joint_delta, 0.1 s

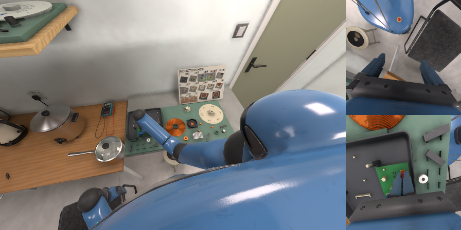R joints -23 20 83 -6 -107 -53, 510 -55 852, -4 -12 -99, -96 27 0, 7. L joints 13 -34 137 0 -103 -2, 221 248 861, 0 0 -100, -20 98 0, 94. Torso joints 705. Base. Camera 95 -32 1620, 51 -26 -82, -45 -89 0

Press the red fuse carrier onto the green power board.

R498502492499504502493 B500500500
